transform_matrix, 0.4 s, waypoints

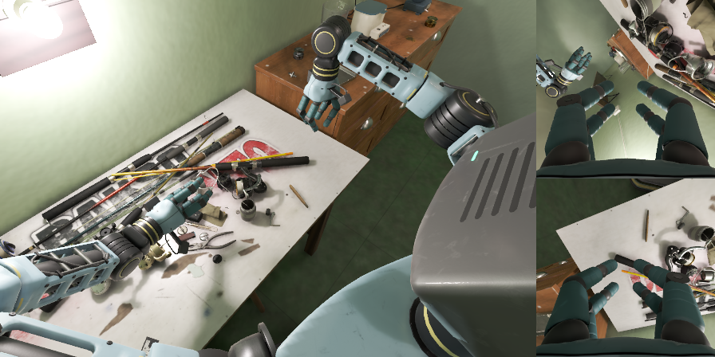R 574 -166 229, -4 -1 -100, -17 98 0, 20, tips 19 -18 131, 19 18 131, -19 18 131, -19 -18 131. L 497 180 174, 58 -80 -16, 49 50 -71, 29, tips 19 23 131, 19 -23 131, -19 -23 131, -19 23 131. Camera 60 190 734, 58 -25 -78, -36 -93 3
right matrix: -0.984 -0.174 -0.038 0.574 -0.174 0.985 -0.006 -0.166 0.039 0.001 -0.999 0.229; gripper: 0.020; thumb: 0.019 -0.018 0.131; index: 0.019 0.018 0.131; middle: -0.019 0.018 0.131; ring: -0.019 -0.018 0.131
left matrix: -0.648 0.495 0.579 0.497 -0.330 0.503 -0.799 0.180 -0.686 -0.709 -0.162 0.174; gripper: 0.029; thumb: 0.019 0.023 0.131; index: 0.019 -0.023 0.131; middle: -0.019 -0.023 0.131; ring: -0.019 0.023 0.131

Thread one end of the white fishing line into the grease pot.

right matrix: -0.984 -0.174 -0.038 0.574 -0.174 0.985 -0.006 -0.166 0.039 0.000 -0.999 0.229; thumb: 0.019 -0.017 0.131; index: 0.019 0.019 0.131
left matrix: -0.650 0.499 0.573 0.493 -0.326 0.499 -0.803 0.186 -0.687 -0.709 -0.162 0.180; gripper: 0.030; index: 0.019 -0.024 0.131; ring: -0.019 0.024 0.132
